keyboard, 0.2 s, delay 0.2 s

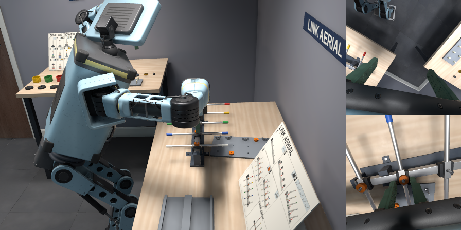R 58 760 1328, 0 100 0, 5 0 100, 30. L -244 492 1825, 0 100 0, -27 0 96, 110. Base. Camera 1628, -3 46 89, 100 7 0

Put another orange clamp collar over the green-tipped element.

R> d48 f7 s23 q5
